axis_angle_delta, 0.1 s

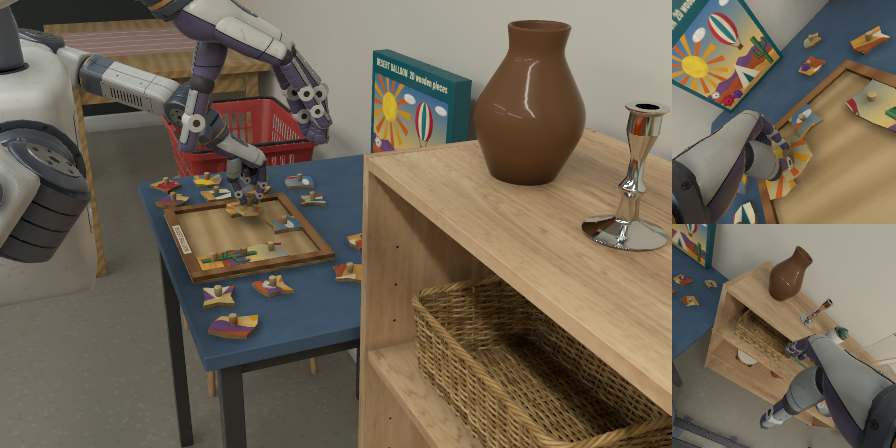R 277 -333 419, 0 0 -100, 100 0 0, 96, tips 15 -12 123, 21 106 124, 4 106 125, -13 107 122, -28 104 102. L 451 359 59, 0 1 -100, -99 14 0, 1, tips 15 -36 124, 16 -59 125, 7 -45 63, -10 -43 56, -22 -42 51. Camera 108 -967 624, 34 84 -42, 93 -37 0

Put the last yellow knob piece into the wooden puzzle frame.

right position: 0.1 0.0 0.0; rotation: -0.37 0.22 -0.90 0.1; thumb: 0.0 0.0 0.0; index: 0.0 0.0 0.0; ring: 0.0 0.0 0.0
left position: -0.3 -0.3 -1.1; rotation: -0.49 0.22 -0.84 0.6; gripper: 0.0; thumb: 0.1 -0.8 -0.2; index: 0.1 0.8 -0.2; middle: 0.0 0.0 0.1; ring: 0.0 0.0 0.0; little: 0.1 0.1 0.1
